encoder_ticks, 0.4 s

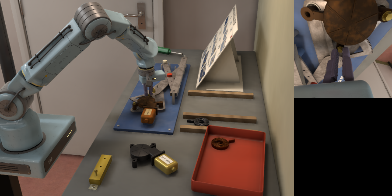R joints -10 45 44 100 -55 60 -66, 472 326 54, 0 0 -100, -87 -50 0, 9. Torso joints 572. Base. Camera 769 -1006 727, -19 87 -46, 98 20 -4
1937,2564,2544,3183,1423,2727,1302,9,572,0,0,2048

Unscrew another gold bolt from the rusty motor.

1988,2599,2631,3187,1331,2776,936,0,571,0,0,2048
